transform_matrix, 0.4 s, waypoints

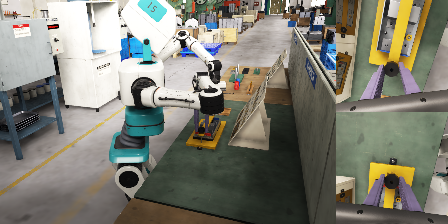R 318 -131 89, 0 0 -100, -90 44 0, 36. L 434 125 89, 0 0 -100, -100 7 0, 37. Base. Camera 82 -1355 668, 5 93 -36, 100 -7 -3
right matrix: -0.436 -0.900 0.005 0.318 -0.900 0.436 0.004 -0.131 -0.005 -0.003 -1.000 0.089; gripper: 0.036
left matrix: -0.067 -0.998 -0.001 0.434 -0.998 0.067 -0.001 0.125 0.001 0.001 -1.000 0.089; gripper: 0.037
base: 0.000 0.000 0.000

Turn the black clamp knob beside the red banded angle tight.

right matrix: -0.607 -0.795 -0.003 0.318 -0.795 0.607 0.000 -0.130 0.002 0.003 -1.000 0.089; gripper: 0.028
left matrix: -0.239 -0.971 -0.001 0.434 -0.971 0.239 -0.001 0.125 0.001 0.001 -1.000 0.089; gripper: 0.029
